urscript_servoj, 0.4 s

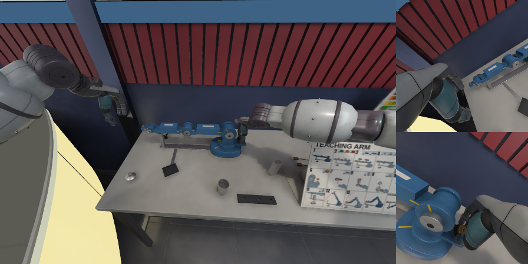R joints 111 49 -107 102 50 -56 72, 799 -224 965, 3 0 -100, 100 -5 3, 26, tips 21 35 153, 30 82 154, 6 80 154. L joints 75 70 -36 118 65 -84 39, 658 379 1173, 0 -1 -100, -100 0 0, 59, tips 22 -18 153, 30 -97 155, 6 -97 155. Torso joints 501. Base. Head 3 39. Camera 187 4 1480, 78 4 -63, 5 -100 0
servoj([1.9403, 0.8638, -1.8591, 1.7728, 0.8650, -0.9860, 1.2521]) # right
rq_move(200) # right
set_thumb([0.021, 0.035, 0.153]) # right
set_index([0.030, 0.082, 0.154]) # right
set_middle([0.006, 0.080, 0.154]) # right
servoj([1.3004, 1.2160, -0.6330, 2.0668, 1.1260, -1.4691, 0.6867]) # left
rq_move(129) # left
set_thumb([0.022, -0.018, 0.153]) # left
set_index([0.030, -0.097, 0.155]) # left
set_middle([0.006, -0.097, 0.155]) # left
set_torso([0.501])
set_base([0.000, 0.000, 0.0000])
set_head([0.0531, 0.6807])

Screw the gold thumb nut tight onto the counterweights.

servoj([1.9691, 0.9049, -1.9003, 1.7313, 1.0556, -0.7317, 0.8004]) # right
rq_move(202) # right
set_thumb([0.021, 0.034, 0.153]) # right
set_index([0.030, 0.078, 0.154]) # right
set_middle([0.006, 0.078, 0.154]) # right
servoj([1.3002, 1.2159, -0.6333, 2.0658, 1.1258, -1.4686, 0.6860]) # left
rq_move(130) # left
set_middle([0.006, -0.097, 0.154]) # left
set_base([0.000, 0.000, -0.0002])
